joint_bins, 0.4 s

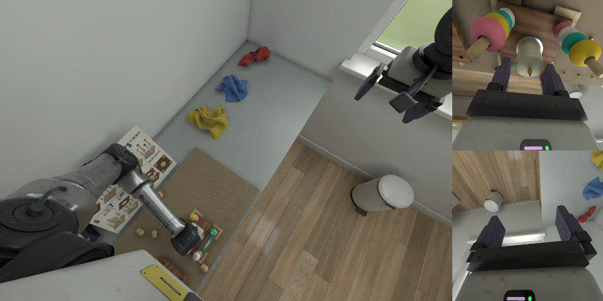R joints 97 23 -86 75 95 -98 53, 611 -110 1448, 0 0 -100, 0 100 0, 94. L joints 25 35 -109 114 14 -75 12, 108 123 937, 0 0 -100, 100 -1 0, 57. Torso joints 745. Base. Camera 207 32 1790, 31 21 -92, 56 -83 0

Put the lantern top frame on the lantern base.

128 128 128 128 128 128 128 255 113 130 117 148 104 108 144 122 128 128 128 128
